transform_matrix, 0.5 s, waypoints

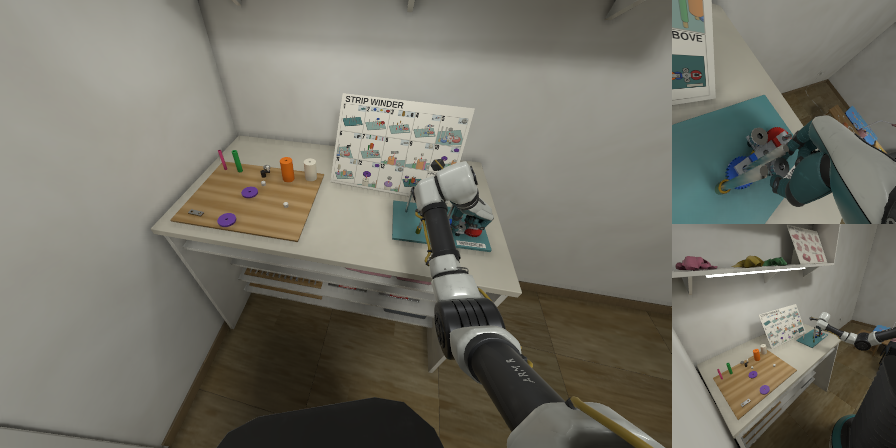R 560 -451 48, 1 1 -100, 14 -99 -1, 10, tips 14 29 124, 15 63 125, 6 43 68, -9 40 61, -21 39 55. Base. Head -8 43. Camera 102 -16 598, 68 -10 -72, -14 -99 1
matrix: 0.991 0.135 0.010 0.560 0.135 -0.991 0.011 -0.451 0.012 -0.009 -1.000 0.048; gripper: 0.010; thumb: 0.014 0.029 0.124; index: 0.015 0.063 0.125; middle: 0.006 0.043 0.068; ring: -0.009 0.040 0.061; little: -0.021 0.039 0.055
base: 0.000 0.000 0.000
head: -0.141 0.752

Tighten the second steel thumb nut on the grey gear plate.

matrix: 0.908 -0.418 0.001 0.560 -0.418 -0.908 0.001 -0.451 0.001 -0.002 -1.000 0.049; gripper: 0.000; thumb: 0.017 0.045 0.119; index: 0.018 0.046 0.119; middle: 0.006 0.043 0.064; ring: -0.010 0.041 0.057; little: -0.021 0.040 0.052
